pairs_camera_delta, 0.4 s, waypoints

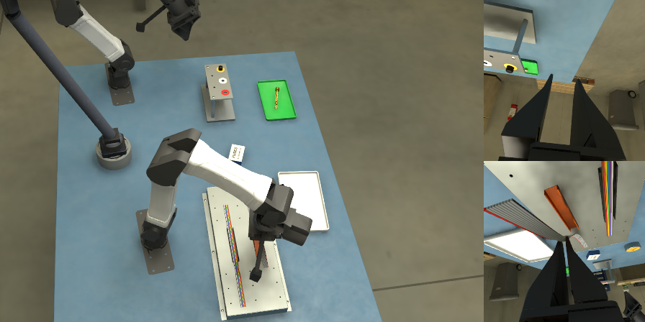R 48 194 1484, -5 12 99, -100 -5 -5, 5. L -179 -395 1832, 48 47 74, -13 -79 60, 28. Camera 1384, 7 -61 -79

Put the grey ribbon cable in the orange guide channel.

R: position x=-1 y=+21 z=+5 rotation rx=+0.7 ry=-0.1 rz=+1.0 grip=-1 | L: position x=+0 y=+0 z=+0 rotation rx=+0.0 ry=+0.0 rz=+0.1
